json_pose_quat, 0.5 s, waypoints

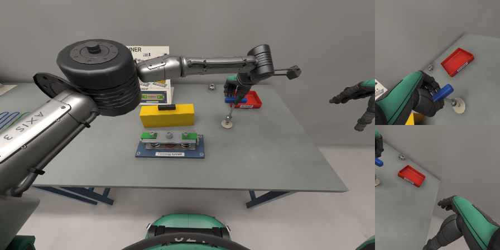R 428 -479 1021, 1 0 -100, 99 -14 1, 96, tips 15 -12 123, 21 106 124, 4 106 125, -13 107 122, -28 104 102. L 559 -190 962, 3 0 -100, -100 8 -3, 14, tips 15 -32 124, 21 -62 124, 3 -60 125, -12 -60 121, -27 -59 110. Base. Camera 138 2 1289, 65 2 -76, 2 -100 0
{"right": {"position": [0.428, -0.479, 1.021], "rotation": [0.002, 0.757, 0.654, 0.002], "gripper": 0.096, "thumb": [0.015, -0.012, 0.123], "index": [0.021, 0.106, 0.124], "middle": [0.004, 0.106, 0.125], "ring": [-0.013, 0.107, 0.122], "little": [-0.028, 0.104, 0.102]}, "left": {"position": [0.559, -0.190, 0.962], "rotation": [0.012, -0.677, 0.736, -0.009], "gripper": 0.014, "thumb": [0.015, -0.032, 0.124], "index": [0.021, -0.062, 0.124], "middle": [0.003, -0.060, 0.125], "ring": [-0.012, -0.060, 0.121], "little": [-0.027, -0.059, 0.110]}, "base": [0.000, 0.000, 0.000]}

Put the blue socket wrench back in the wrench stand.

{"left": {"position": [0.560, -0.189, 0.949], "rotation": [-0.002, -0.680, 0.733, -0.005], "gripper": 0.000, "thumb": [0.013, -0.055, 0.115], "index": [0.020, -0.050, 0.120], "middle": [0.005, -0.050, 0.121], "ring": [-0.012, -0.058, 0.120], "little": [-0.027, -0.059, 0.109]}}
